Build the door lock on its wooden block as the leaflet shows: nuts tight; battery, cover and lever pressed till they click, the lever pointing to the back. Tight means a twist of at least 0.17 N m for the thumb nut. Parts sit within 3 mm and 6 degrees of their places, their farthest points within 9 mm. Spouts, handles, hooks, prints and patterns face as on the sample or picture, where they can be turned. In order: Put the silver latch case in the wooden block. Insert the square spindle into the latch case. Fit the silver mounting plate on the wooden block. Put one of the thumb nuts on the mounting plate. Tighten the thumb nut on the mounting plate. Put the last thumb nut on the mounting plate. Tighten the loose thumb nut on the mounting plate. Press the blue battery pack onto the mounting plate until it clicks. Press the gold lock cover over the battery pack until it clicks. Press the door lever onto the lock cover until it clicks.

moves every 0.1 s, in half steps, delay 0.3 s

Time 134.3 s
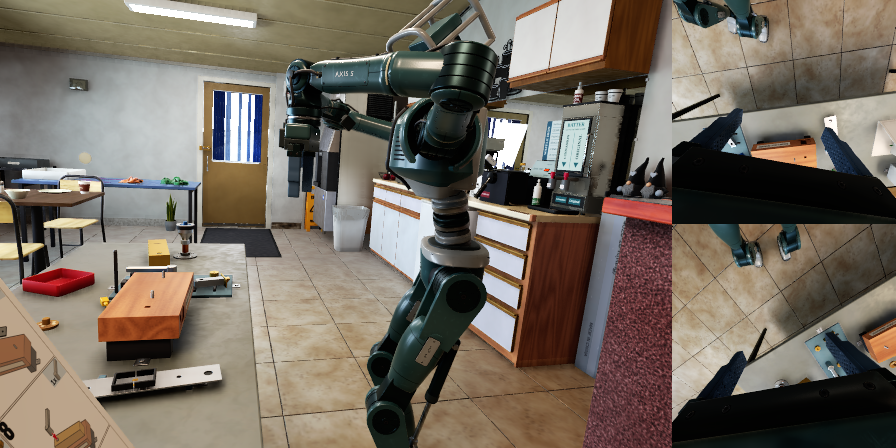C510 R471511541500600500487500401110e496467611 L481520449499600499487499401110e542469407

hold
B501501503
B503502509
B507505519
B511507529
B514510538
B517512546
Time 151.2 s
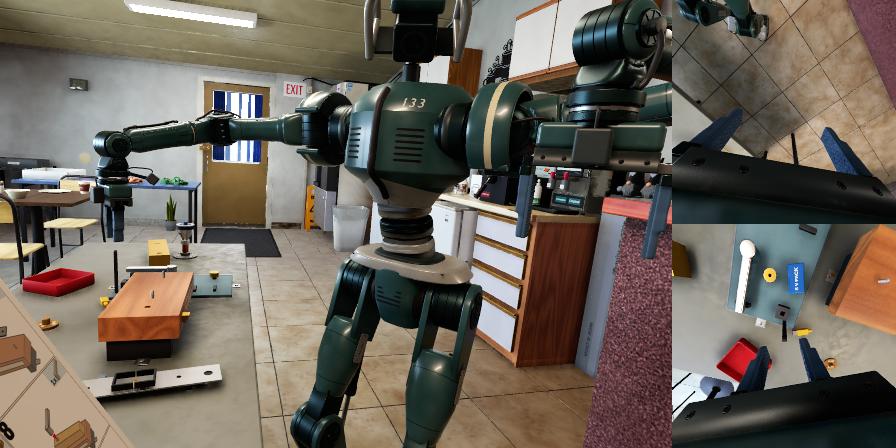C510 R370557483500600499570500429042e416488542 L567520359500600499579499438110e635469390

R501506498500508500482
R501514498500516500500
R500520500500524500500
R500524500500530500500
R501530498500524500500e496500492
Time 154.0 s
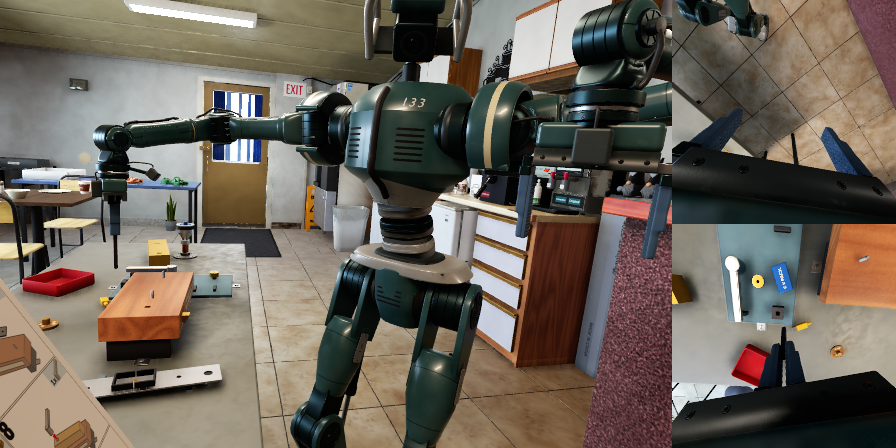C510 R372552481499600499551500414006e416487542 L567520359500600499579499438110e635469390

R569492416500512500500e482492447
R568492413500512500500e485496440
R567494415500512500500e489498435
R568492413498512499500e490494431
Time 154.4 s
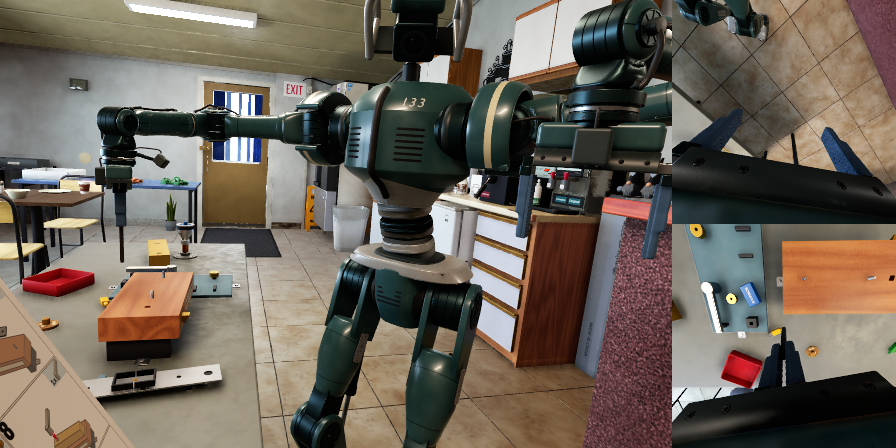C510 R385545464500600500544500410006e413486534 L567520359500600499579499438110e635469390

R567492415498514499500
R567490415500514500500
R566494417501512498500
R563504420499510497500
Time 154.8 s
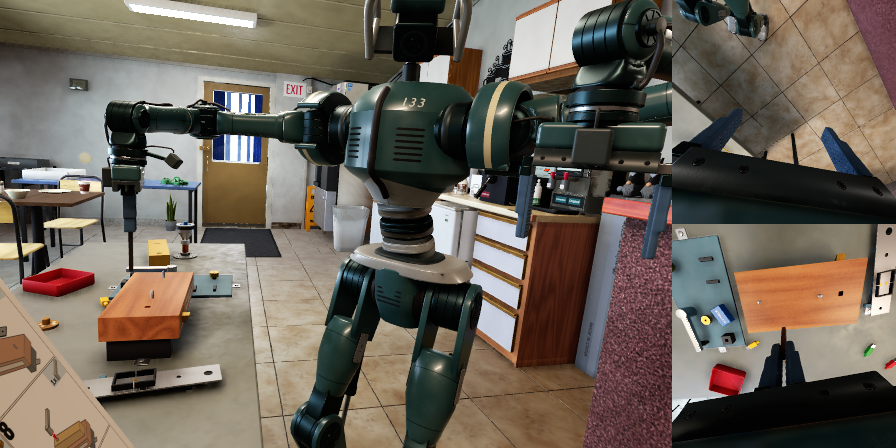C510 R399544446499600500535500406006e410484520 L567520359500600499579499438110e635469390

R556514428498510499500
R534524457e505504453
R513530486500502500500
R500522500
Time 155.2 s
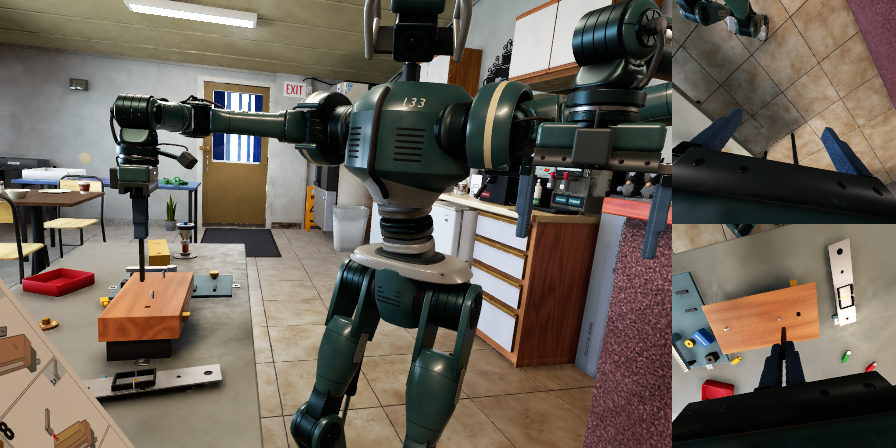C510 R413543427500600500527500404006e410485503 L567520359500600499579499439110e635469390

hold
hold
hold
R500506500
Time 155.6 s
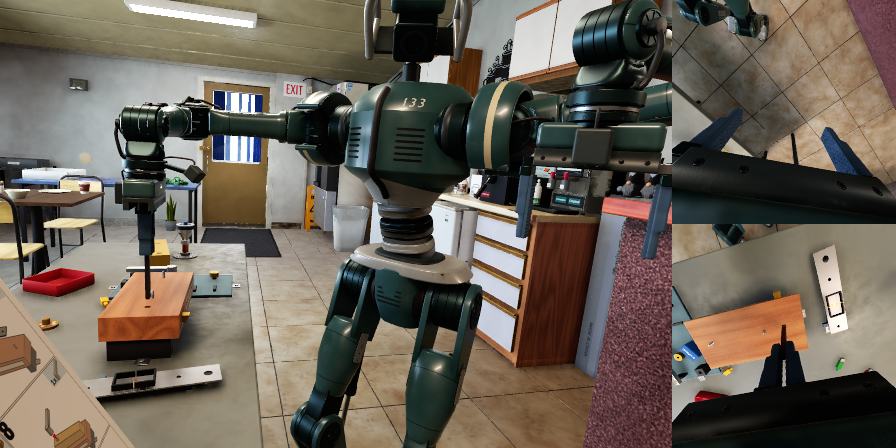C510 R418548422500600500524500403006e411486496 L567520359500600499579499438110e635469390

R500514500
R500520500
R500518500499500502500
R499518502
R502518501
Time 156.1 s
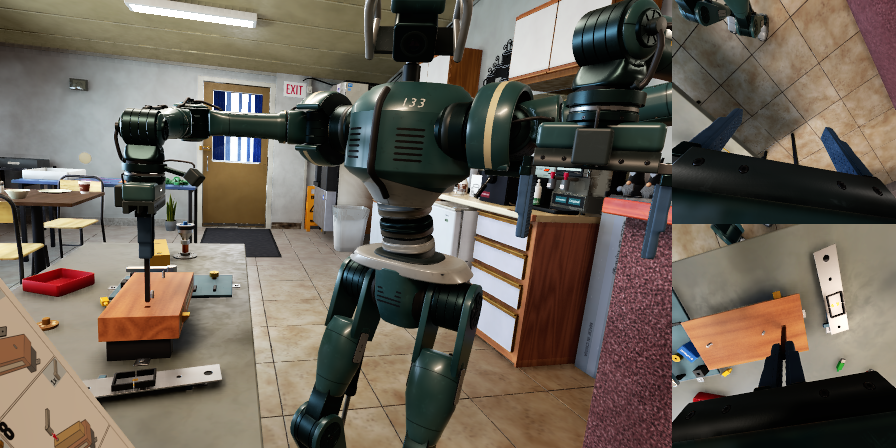C510 R418549422500600500524500403006e411487496 L567520359500600499579499438110e635469390

R500518500
R500520500
R500524500
R500526500
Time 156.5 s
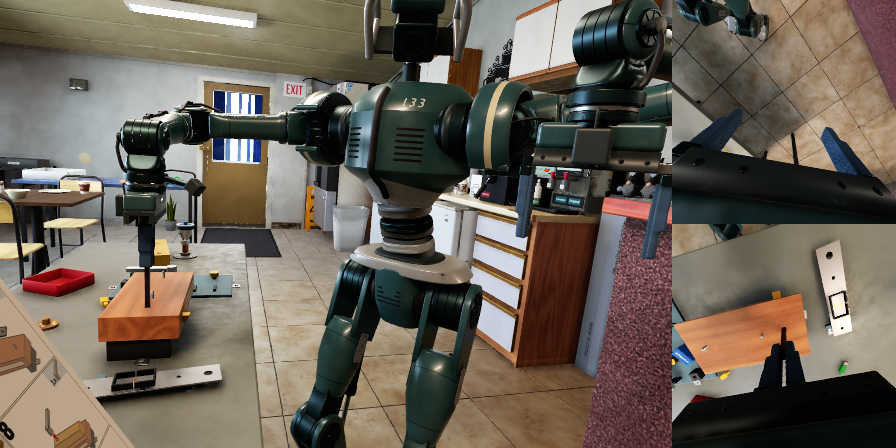C510 R418553422499600500524500403006e411489496 L567520359500600499579499438110e635469390

R500522500
R500516500
hold
hold
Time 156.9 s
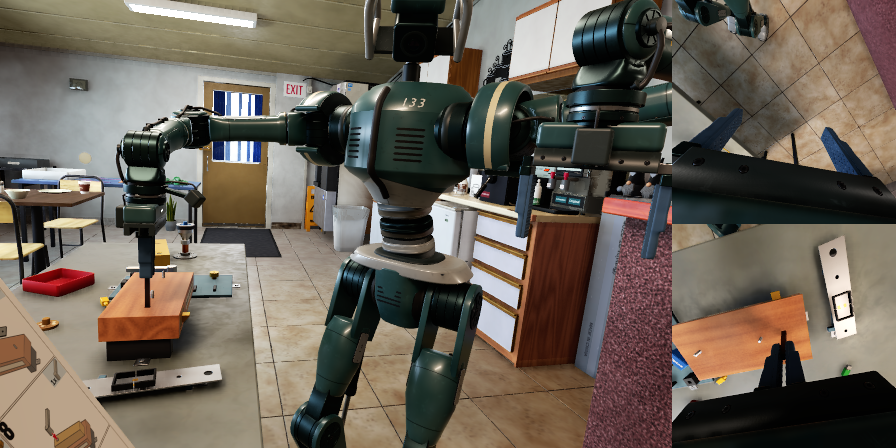C510 R418558422499600500524500403006e411491496 L567520359500600499579499438110e635469390

hold
R500500500500500500514
hold
hold
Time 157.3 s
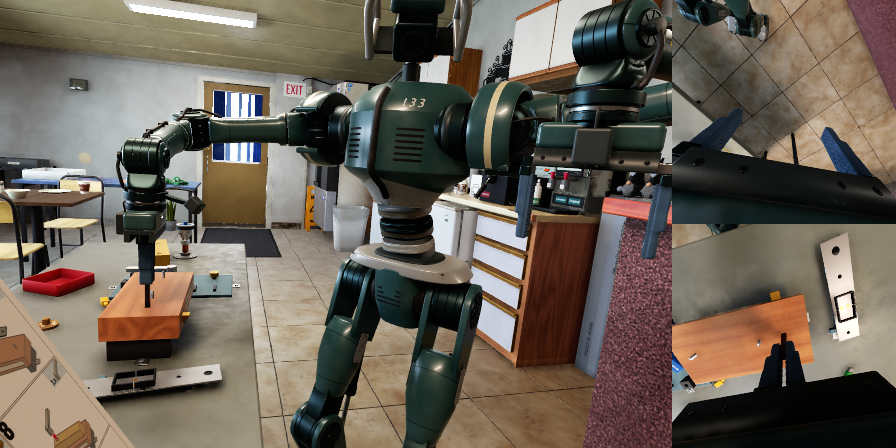C510 R418561422499600500524500403006e411492496 L567520359500600499579499438110e635469390

hold
hold
hold
R500488500
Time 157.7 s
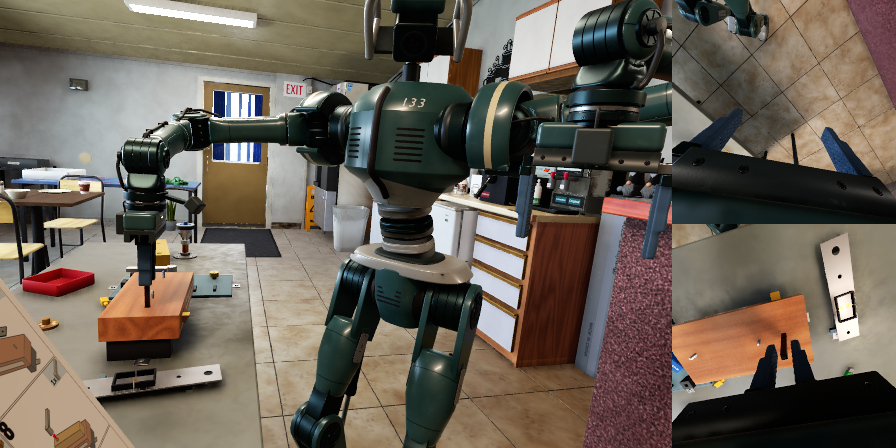C510 R418561422499600500524500403020e411492496 L567520359500600499579499438110e635469390

R500466500
R501444498500496500500
R503428497500490500500e498466499
R503434492500480500500e499468496
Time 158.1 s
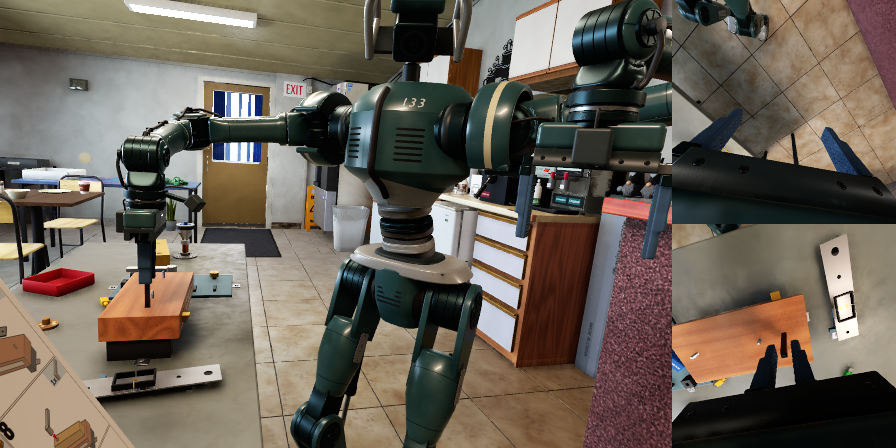C510 R418559422499600500524500403020e411492496 L567520359500600499579499438110e635469390

R503466491500468500500e501482490
R505498485501456498540
R509514480501442498540
R510522476500428500540
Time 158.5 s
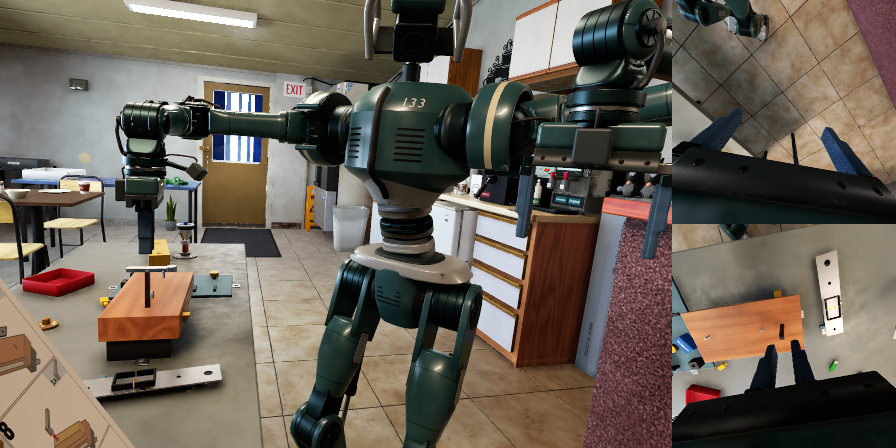C510 R418545421499600499534500406020e411486496 L567520359500600499579499438110e635469390

R512528472499416502535
R512530470500408500500
R513530468500404500500e511510468
R513530468500404500500e512506464
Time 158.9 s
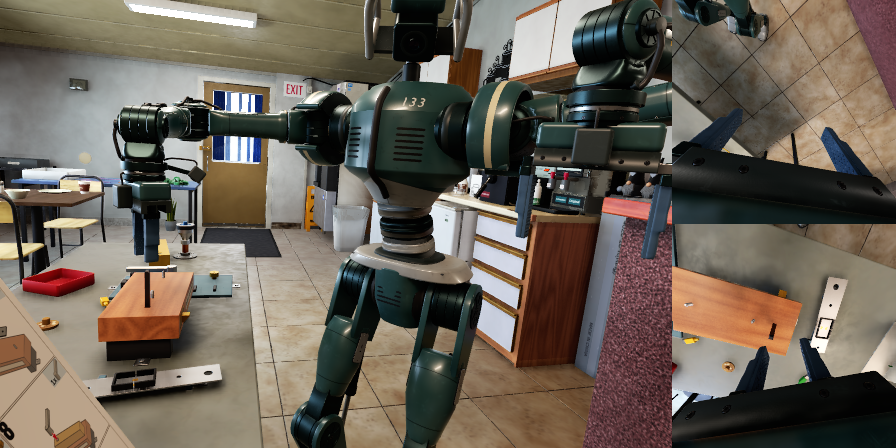C510 R420549416500600500573500431048e412487492 L567520359500600499579499438110e635469390

R513530468500404500500e514512467
R512530470500406500500e514516465
R513530468499404502500e515514469
R513530468499404502500e516512465
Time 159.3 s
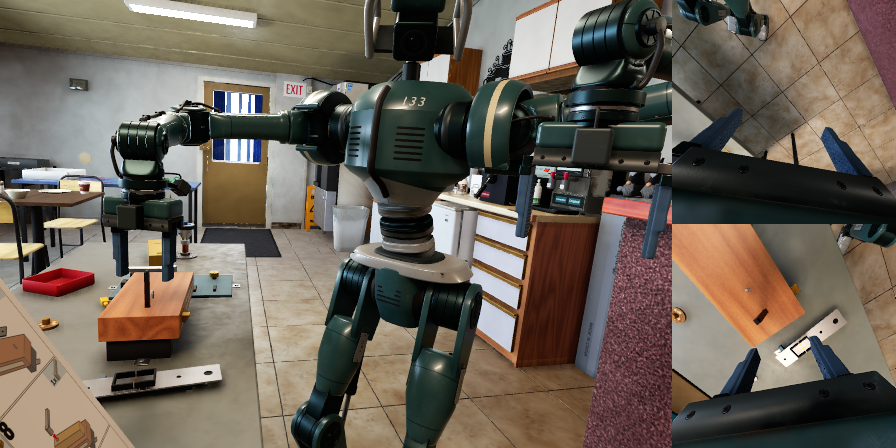C510 R423555410500600500600500495069e414489485 L567520359500600499579499438110e635469390

R513528468500404500500
R512530470500406500500
R512530470500406500500
R512528470500408500500
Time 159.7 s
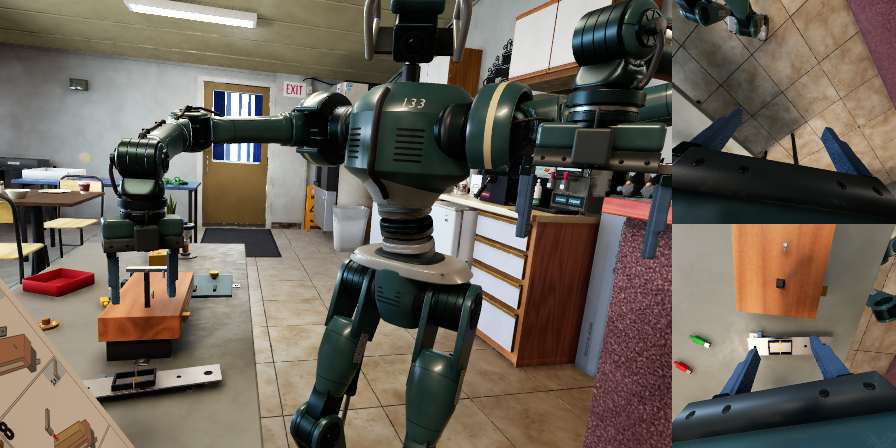C510 R425562403500600500579500561069e417492477 L567520359500600499579499439110e635469390

R512526472500414500500e522508467
R511524474500422500500
R510520478498432499500
R508522482498444499500
